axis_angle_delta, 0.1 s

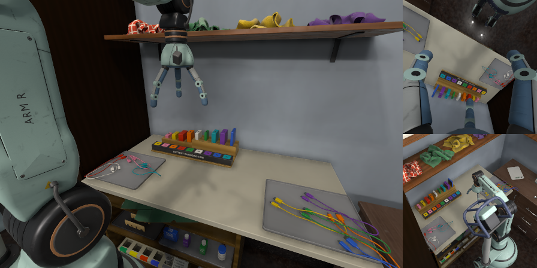R 343 -41 431, 0 0 -100, 0 100 0, 142, tips 0 -82 147, 71 41 147, -71 41 147. Base. Camera -135 -313 551, 85 35 -40, 39 -92 0

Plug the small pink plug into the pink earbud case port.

position: 0.1 0.0 0.0
base: 0.3 1.9 0.2
